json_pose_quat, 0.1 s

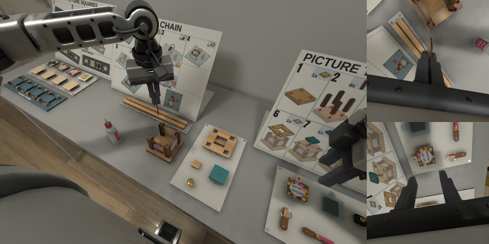R 360 -175 141, 0 1 -100, -100 8 0, 40. L 406 261 129, -3 -3 -100, -62 79 0, 2. Base. Head 25 50. Camera 110 33 460, 58 27 -77, 42 -91 0
{"right": {"position": [0.360, -0.175, 0.141], "rotation": [0.002, -0.679, 0.734, 0.002], "gripper": 0.040}, "left": {"position": [0.406, 0.261, 0.129], "rotation": [0.019, 0.326, -0.945, 0.008], "gripper": 0.002}, "base": [0.000, 0.000, 0.000], "head": [0.436, 0.874]}

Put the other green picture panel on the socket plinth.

{"left": {"position": [0.381, 0.249, 0.131], "rotation": [0.029, 0.183, -0.983, 0.006], "gripper": 0.000}, "head": [0.435, 0.874]}
